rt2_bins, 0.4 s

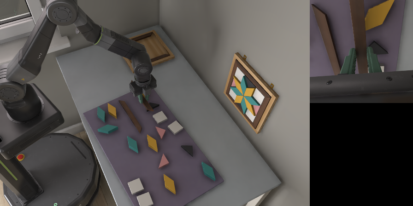R 481 -338 70, -1 -1 -100, 98 -22 -1, 20. Base. Camera -61 -997 1169, 41 44 -80, 73 -68 0

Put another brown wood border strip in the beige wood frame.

0 210 177 128 130 127 125 255 128 128 128
